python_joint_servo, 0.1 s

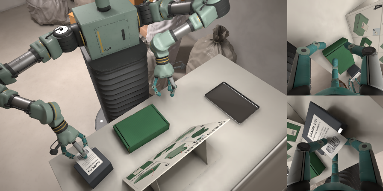R joints 89 75 -102 121 -129 63 15, 480 -344 78, 44 17 -88, -82 -31 -47, 47, tips 0 -32 147, 28 16 147, -27 15 147. L joints 117 33 -119 142 -137 81 102, 411 126 153, 42 -6 -91, 89 21 40, 56, tips 0 36 146, 31 -18 146, -32 -18 147. Torso joints 353. Base. Camera 960 -227 937, -58 24 -78, 44 89 -5
right.servo_j([1.547, 1.302, -1.787, 2.110, -2.259, 1.096, 0.270])
right.gripper.move(0.047)
right.move_thumb(0.000, -0.032, 0.147)
right.move_index(0.028, 0.016, 0.147)
right.move_middle(-0.027, 0.015, 0.147)
left.servo_j([2.038, 0.574, -2.083, 2.477, -2.384, 1.413, 1.779])
left.gripper.move(0.056)
left.move_thumb(0.000, 0.036, 0.146)
left.move_index(0.031, -0.018, 0.146)
left.move_middle(-0.032, -0.018, 0.147)
torso.move(0.353)
base.move(0.000, 0.000, 0.000)

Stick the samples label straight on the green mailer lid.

right.servo_j([1.573, 1.277, -1.761, 2.089, -2.229, 1.140, 0.244])
right.move_thumb(0.000, -0.031, 0.147)
right.move_index(0.027, 0.016, 0.147)
right.move_middle(-0.027, 0.015, 0.146)
left.servo_j([2.037, 0.573, -2.083, 2.478, -2.386, 1.414, 1.781])
left.move_thumb(0.000, 0.035, 0.146)
left.move_index(0.031, -0.018, 0.147)
left.move_middle(-0.031, -0.018, 0.147)
